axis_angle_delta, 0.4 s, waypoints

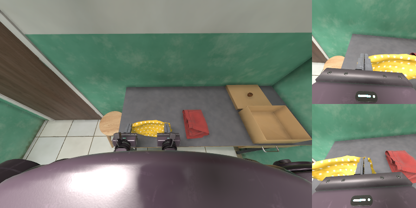R 331 -60 196, 90 0 -43, 1 -100 0, 2. L 331 152 197, 90 0 -43, 0 -100 0, 1. Base. Head 0 58. Camera 121 0 772, 53 0 -85, 0 -100 0

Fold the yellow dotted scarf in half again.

right position: -0.2 0.0 0.0; rotation: -0.03 0.64 0.77 0.1; gripper: 0.0
left position: -0.2 -0.1 0.0; gripper: 0.0
base: 0.0 0.0 0.0
